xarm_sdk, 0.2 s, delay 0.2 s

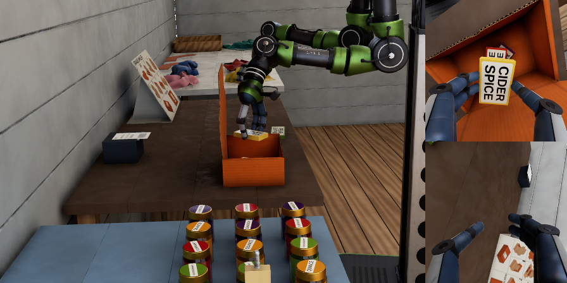R 516 -273 935, 57 57 -59, 42 42 81, 42, tips 0 -30 145, 12 29 147, -12 29 147. L 410 319 903, 5 1 -100, 37 93 3, 49, tips 0 32 145, 12 -34 147, -12 -34 146. Base. Camera 167 1892 1326, 21 -94 -27, -98 -21 -5
right.set_servo_cartesian([516.4, -273.5, 935.5, 126.4, 0.2, 135.0])
right.set_gripper_position(281)
right.move_thumb(0.0, -29.9, 145.4)
right.move_index(11.5, 29.0, 146.6)
right.move_middle(-11.5, 28.9, 146.6)
left.set_servo_cartesian([410.3, 318.8, 902.8, 178.5, 2.5, 158.2])
left.set_gripper_position(331)
left.move_thumb(0.0, 32.3, 145.0)
left.move_index(11.5, -34.0, 146.6)
left.move_middle(-11.5, -34.0, 146.4)
base.move(0.0, 0.0, 0.0)

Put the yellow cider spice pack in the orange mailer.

right.set_servo_cartesian([516.5, -273.3, 935.5, 126.4, 0.2, 135.0])
right.move_thumb(0.0, -29.2, 145.5)
right.move_index(11.5, 29.5, 146.5)
right.move_middle(-11.5, 29.1, 146.5)
left.set_servo_cartesian([412.0, 317.5, 872.7, 178.5, 2.5, 158.2])
left.set_gripper_position(234)
left.move_thumb(0.0, 17.2, 141.6)
left.move_index(11.5, -20.7, 144.5)
left.move_middle(-11.5, -21.7, 144.4)
base.move(0.1, -0.1, 0.0)
